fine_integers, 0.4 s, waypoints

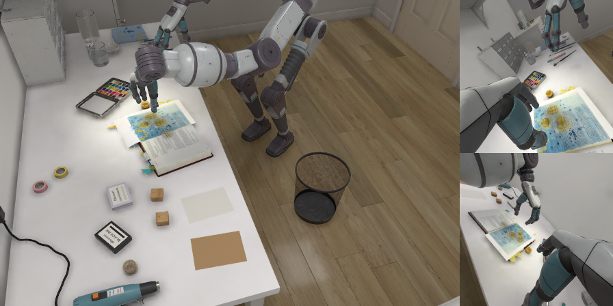R 670 -4 930, 0 0 -100, 100 0 0, 119, tips 21 -14 152, 30 130 154, 6 130 155. L 924 136 876, -1 1 -100, 12 99 1, 58, tips 22 -19 154, 30 -97 155, 6 -98 155. Camera 1570 1158 1773, -52 -49 -70, -69 72 0
66978,-429,93040,22207,22199,4,11900,2128,-1357,15191,2995,12957,15361,573,13025,15452,92439,13595,87553,-1947,-31276,-192,5831,2165,-1851,15350,2967,-9676,15488,598,-9768,15453

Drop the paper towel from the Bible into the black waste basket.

66986,-410,93045,22212,22208,8,11900,2124,-1353,15192,2996,12954,15362,572,13023,15453,95543,10461,83738,-2189,-31411,-224,5812,2166,-1877,15351,2968,-9691,15488,599,-9780,15452
